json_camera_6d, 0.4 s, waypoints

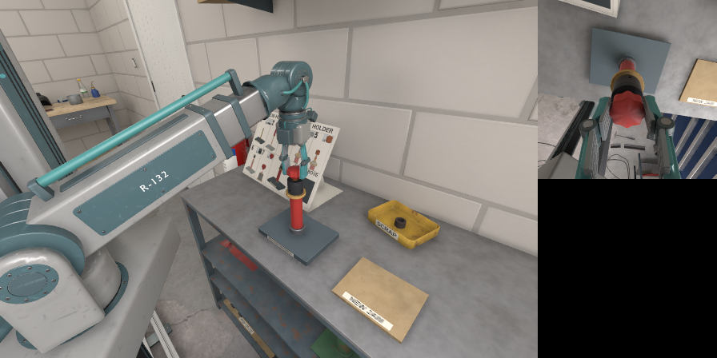R 69 -23 644, 9 86 50, 82 22 -53, 39. Base. Camera 1336, -9 -86 -50
{"arm": {"position": [0.069, -0.023, 0.644], "rotation": [0.569, -0.455, 0.685, 0.817, 0.222, -0.532], "gripper": 0.039}, "base": [0.000, 0.000, 0.000]}

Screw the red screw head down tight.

{"arm": {"position": [0.068, -0.022, 0.643], "rotation": [0.993, -0.036, -0.114, -0.080, 0.503, -0.860], "gripper": 0.029}, "base": [0.000, 0.000, 0.000]}
